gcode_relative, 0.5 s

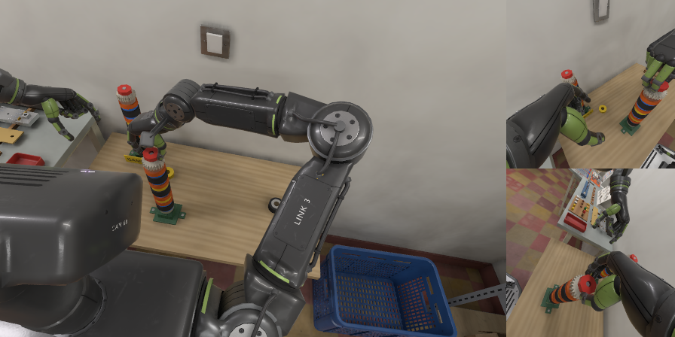R 390 68 335, -1 1 -100, 27 96 0, 34, tips 15 21 124, 24 70 125, 6 70 125, -10 43 56, -22 42 51. L 437 261 337, -17 -47 -87, -94 35 0, 48, tips 15 -4 125, 15 -90 126, 6 -43 74, -10 -41 66, -22 -39 59. Base. Camera -17 -174 868, 61 -3 -79, 11 -99 13

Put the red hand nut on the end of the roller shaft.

T1 G91 G1 X-0.1 Y-0.1 Z0.4 A-0.4 B-0.1 C-40.2 S19.3
T2 G91 G1 X-0.4 Y0.7 Z-0.1 A0.0 B0.0 C0.0 S47.4
